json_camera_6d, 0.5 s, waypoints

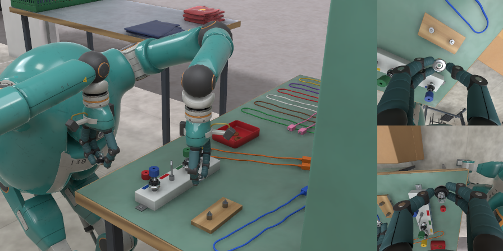R -210 83 1187, 1 91 42, -77 -27 58, 21, tips 0 -19 145, 12 19 146, -12 20 147. L 21 116 1155, 0 91 42, -25 41 -88, 21, tips 0 20 145, 12 -19 146, -12 -18 146. Base. Camera 704, 0 -91 -42
{"right": {"position": [-0.210, 0.083, 1.187], "rotation": [-0.642, 0.329, -0.693, -0.767, -0.269, 0.583], "gripper": 0.021, "thumb": [0.000, -0.019, 0.145], "index": [0.012, 0.019, 0.146], "middle": [-0.012, 0.020, 0.147]}, "left": {"position": [0.021, 0.116, 1.155], "rotation": [0.968, 0.107, -0.228, -0.252, 0.410, -0.877], "gripper": 0.021, "thumb": [0.000, 0.020, 0.145], "index": [0.012, -0.019, 0.146], "middle": [-0.012, -0.018, 0.146]}, "base": [0.000, 0.000, 0.000]}

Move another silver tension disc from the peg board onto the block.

{"right": {"position": [-0.210, 0.083, 1.187], "rotation": [-0.642, 0.329, -0.693, -0.767, -0.269, 0.582], "gripper": 0.006, "thumb": [0.000, -0.012, 0.143], "index": [0.012, 0.012, 0.144], "middle": [-0.012, 0.015, 0.145]}, "left": {"position": [-0.011, 0.080, 1.197], "rotation": [0.949, -0.134, 0.284, 0.314, 0.406, -0.858], "gripper": 0.007, "thumb": [0.000, 0.013, 0.143], "index": [0.012, -0.014, 0.144], "middle": [-0.012, -0.012, 0.145]}, "base": [0.000, 0.000, 0.000]}
